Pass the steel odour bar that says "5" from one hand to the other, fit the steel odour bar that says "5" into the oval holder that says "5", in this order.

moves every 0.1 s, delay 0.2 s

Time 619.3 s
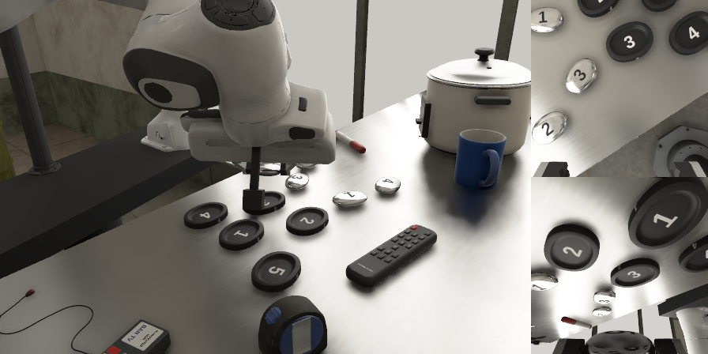C525 R499570402508584554401499516043e379500390 L490557468516588454403506476064e445463587

R500517461499513499500e496505493 L498489517505500500500
R499521460500515499500e496507493 L500491512
R499520467500514499500 L500496505501500500500
R500518475499511499500
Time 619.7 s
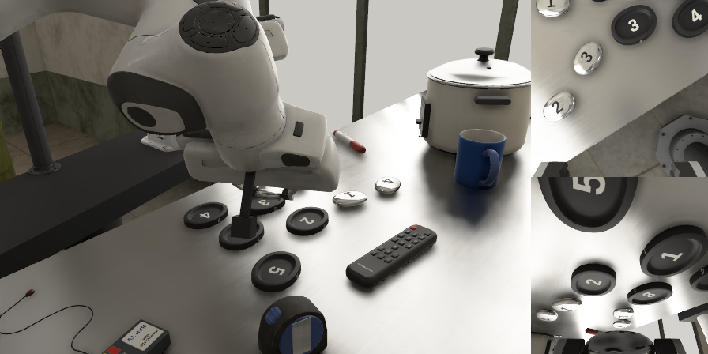C525 R499576388516585551405499532043e377503387 L489552474517590459403508476064e448463597

R500515482500508500500
R501509490500505500500
hold
hold
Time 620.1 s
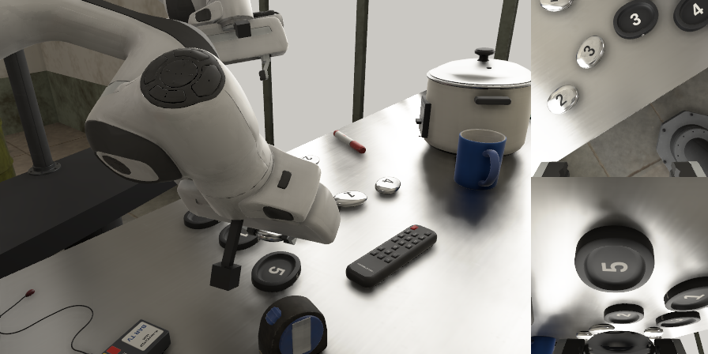C525 R500583378524584548411499546043e377506385 L489552475517590460403508476064e448463597

hold
R500509500
R500517500
R500520501501500500500
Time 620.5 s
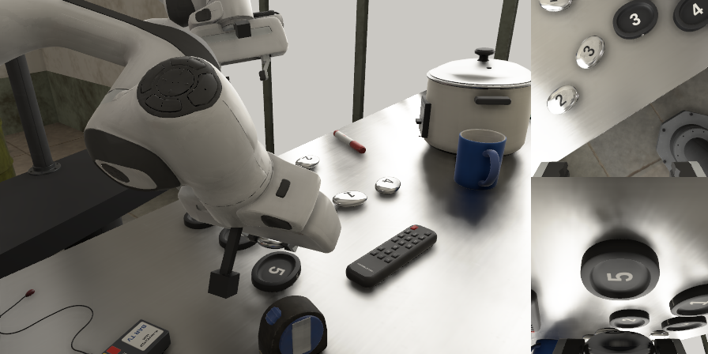C525 R500584377525584547412500547043e377507384 L489552475517590460403508476064e448463597

R500515500
R500511500
R500509500
hold
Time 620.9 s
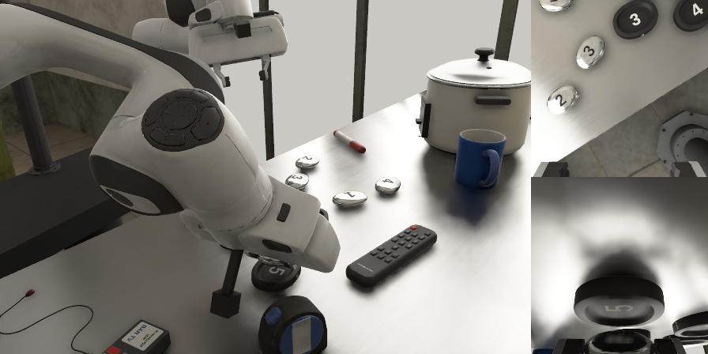C525 R500592377525584548412500547043e378510383 L489552475517590460403508476064e448463597

hold
hold
R500500501
R500500501500501500517e501497502
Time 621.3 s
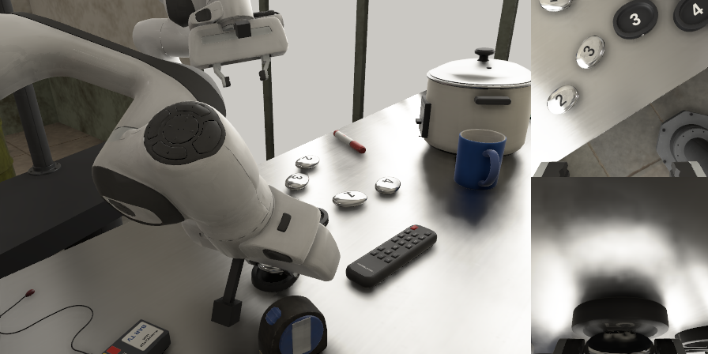C525 R500593377525584548412500547043e378511383 L489552475517590460403508476064e448463597

R500500500e501497502
hold
hold
hold
